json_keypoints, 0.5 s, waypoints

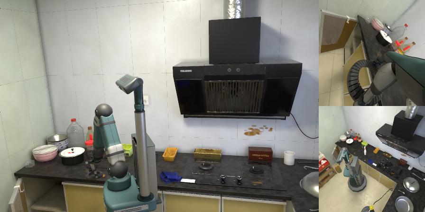R 205 -394 135, 0 0 -100, 31 -95 0, 96, tips 16 -22 119, 21 106 124, 5 106 126. Base. Camera 162 1452 1041, -24 -94 -23, -97 26 -5
{"arm": {"points": [204.4, -393.8, 254.6, 187.1, -338.8, 134.4, 222.7, -449.2, 134.7], "thumb": [16.4, -22.0, 118.6], "index": [21.3, 106.4, 123.9], "middle": [4.6, 106.0, 125.7]}, "base": [0.0, 0.0, 0.000]}

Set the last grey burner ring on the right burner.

{"arm": {"points": [203.8, -394.6, 255.1, 186.3, -339.6, 135.0, 221.7, -450.0, 135.3], "thumb": [13.0, -3.9, 122.7], "index": [20.0, 78.5, 128.9], "middle": [4.9, 90.4, 127.0]}, "base": [-27.9, -1.1, 0.074]}
